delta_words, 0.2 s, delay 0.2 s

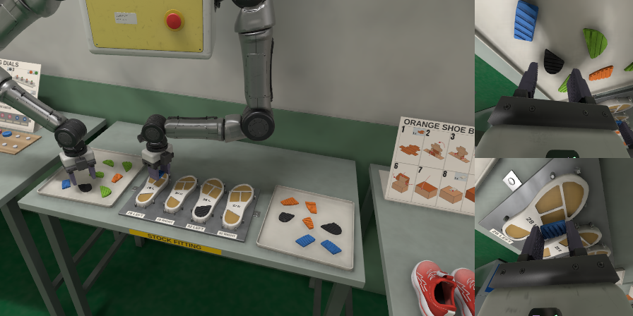R -238 692 928, 0 100 0, 58 0 82, 40. L -502 714 916, 0 100 0, 79 0 61, 52. Base. Camera 767, 3 55 83, 100 -5 0

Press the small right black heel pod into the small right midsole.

R right 1 down 4 tipaway 0 close 11 L right 1 down 4 tipaway 0 B500500500
